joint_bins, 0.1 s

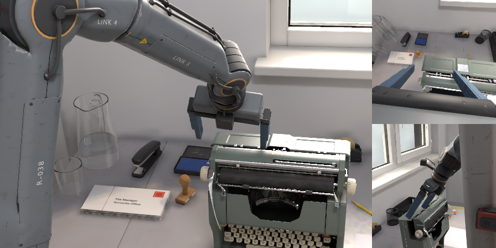R joints -60 10 118 39 31 -58, 259 553 1070, -7 53 -84, 99 -2 -10, 128. Torso joints 640. Camera 459 -562 1764, -22 84 -50, 97 22 -7

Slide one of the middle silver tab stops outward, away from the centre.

127 127 129 128 128 129 255 128
